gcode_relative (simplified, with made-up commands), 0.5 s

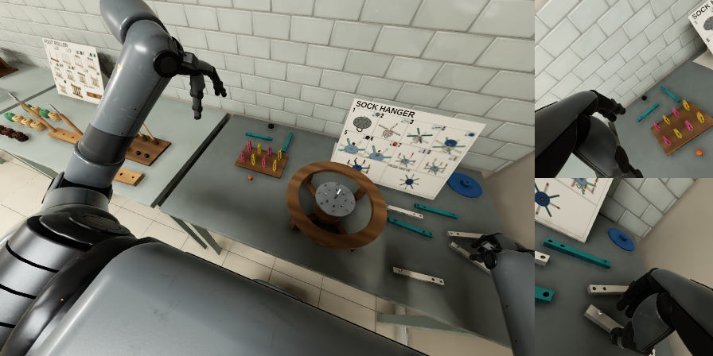R 480 -546 846, 4 -2 -100, 89 -45 5, 26, tips 17 26 123, 25 68 125, 6 68 125, -13 40 67. L 499 338 1158, 1 0 -100, -100 1 -1, 96, tips 17 13 122, 29 -106 123, 6 -107 125, -13 -40 67. Base. Camera 118 25 1445, 55 20 -81, 35 -94 0

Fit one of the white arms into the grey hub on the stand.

T1 G91 G1 X0.7 Y-4.8 Z-28.2 A0.1 B-0.4 C0.3 S25.8
